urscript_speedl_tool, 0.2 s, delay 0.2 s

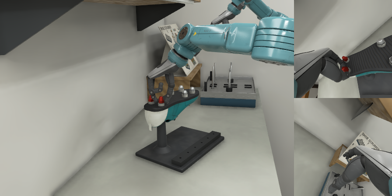R 335 117 1321, 0 100 0, -88 0 48, 96, tips 15 -12 123, 21 106 124, 4 106 125. L 34 259 868, 0 100 -1, 96 -1 -28, 10, tips 16 -30 124, 16 -65 125, 6 -44 66. Base. Camera 470, -1 28 96, 100 5 0

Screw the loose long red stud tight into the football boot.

speedl(in_tool([0.000, 0.000, 0.000, 0.00, 0.00, 0.00]), a=5) # right
rq_move(0) # right
set_thumb([0.000, 0.000, 0.000]) # right
set_index([0.000, 0.000, 0.000]) # right
set_middle([0.000, 0.000, 0.000]) # right
speedl(in_tool([0.001, 0.002, -0.002, 0.00, 0.02, -2.05]), a=5) # left
rq_move(231) # left
set_thumb([-0.005, -0.014, 0.000]) # left
set_index([-0.005, 0.000, 0.000]) # left
set_middle([0.000, 0.000, 0.039]) # left
set_base([0.000, 0.000, 0.00])
